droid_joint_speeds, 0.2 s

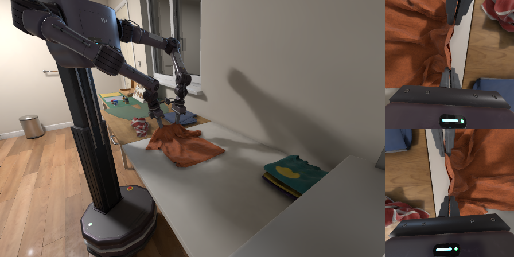R joints 61 -13 -116 72 -49 -25 113, 295 194 897, 7 24 -97, 85 -52 -6, 3. L joints 69 54 -114 93 -55 -7 5, 355 292 895, -16 -5 -99, -84 53 11, 3. Torso joints 938. Base. Camera 903 -649 1305, -38 84 -39, 91 41 -1

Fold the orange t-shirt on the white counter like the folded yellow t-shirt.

[0.00, 0.01, 0.00, 0.00, 0.00, 0.01, 0.00, 0.96, -0.02, 0.20, 0.01, 0.14, 0.19, -0.02, -0.13, 0.96, 0.000, 0.000, 0.000, 0.00]
